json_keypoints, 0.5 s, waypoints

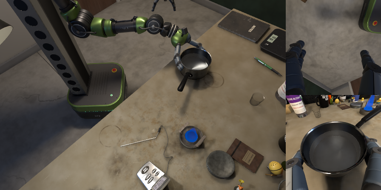R 701 -413 950, 46 -79 -41, -87 -50 0, 123, tips 0 -70 146, 12 70 146, -12 69 146. L 600 221 784, 0 0 -100, -100 0 0, 126, tips 0 75 145, 12 -74 147, -12 -74 147. Camera 542 -1003 1602, -8 54 -84, 100 1 -8
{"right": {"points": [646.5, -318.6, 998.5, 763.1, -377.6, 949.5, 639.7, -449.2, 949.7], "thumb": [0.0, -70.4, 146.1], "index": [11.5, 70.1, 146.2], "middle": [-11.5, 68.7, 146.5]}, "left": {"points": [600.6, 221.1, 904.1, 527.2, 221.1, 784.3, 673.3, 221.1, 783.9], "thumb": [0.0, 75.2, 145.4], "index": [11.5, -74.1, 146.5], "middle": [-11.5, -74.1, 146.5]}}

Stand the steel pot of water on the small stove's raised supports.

{"right": {"points": [646.2, -323.7, 1038.2, 756.5, -386.4, 989.3, 646.2, -450.7, 989.9], "thumb": [0.0, -45.5, 151.0], "index": [11.5, 46.1, 150.2], "middle": [-11.5, 45.7, 150.5]}, "left": {"points": [599.9, 220.9, 904.3, 526.6, 220.9, 784.5, 672.7, 220.9, 784.1]}}
